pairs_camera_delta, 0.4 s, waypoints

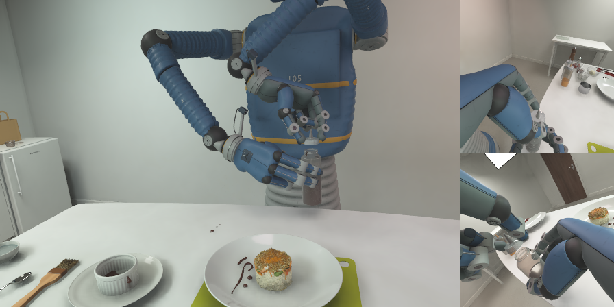R 231 53 961, 93 33 17, 9 24 -97, 51, tips 26 36 198, 41 112 200, 11 113 199, -18 68 91. L 231 -54 938, 21 91 -35, -96 13 -24, 21, tips 28 -42 198, 28 -107 200, 11 -70 108, -19 -67 96. Camera 447, -7 -96 -25

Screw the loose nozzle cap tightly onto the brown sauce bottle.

R: position x=+0 y=-1 z=+0 grip=-15 thumb thumb_x=+3 thumb_y=+29 thumb_z=-7 index index_x=-2 index_y=-17 index_z=-4 middle middle_x=+0 middle_y=-13 middle_z=-4 ring ring_x=+0 ring_y=+0 ring_z=+0 | L: position x=+1 y=-1 z=+0 grip=-15 thumb thumb_x=+0 thumb_y=-4 thumb_z=-1 index index_x=+0 index_y=+4 index_z=-1 middle middle_x=+0 middle_y=+0 middle_z=+0 ring ring_x=+0 ring_y=+0 ring_z=+0
